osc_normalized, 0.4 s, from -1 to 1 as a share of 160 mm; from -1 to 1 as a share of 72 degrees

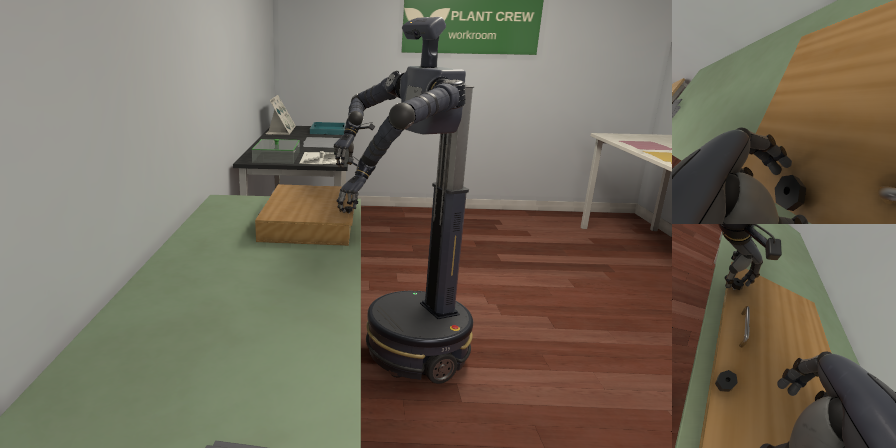R 353 -181 1022, 0 0 -100, 81 59 0, 61, tips 15 9 125, 23 85 126, 6 85 125, -10 40 66, -21 39 60. L 476 154 918, 0 1 -100, -93 -36 0, 52, tips 15 -13 124, 24 -80 125, 6 -80 125, -10 -41 64, -21 -39 58. Base. Camera 1305 2095 1588, -35 -88 -33, -93 37 2

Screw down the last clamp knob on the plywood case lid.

[0.000, 0.000, 0.000, 0.000, 0.000, 0.000, -0.29, 0.000, 0.000, 0.000, 0.000, 0.000, 0.000, 0.000, 0.000, 0.000, 0.000, 0.000, 0.000, 0.000, 0.000, 0.000, 0.002, 0.004, 0.002, -0.003, -0.001, 0.447, -0.08, 0.000, 0.000, 0.000, 0.000, 0.000, 0.000, 0.000, 0.000, 0.000, 0.000, 0.006, 0.005, 0.001, -0.005, 0.007, 0.000, 0.000, 0.000]
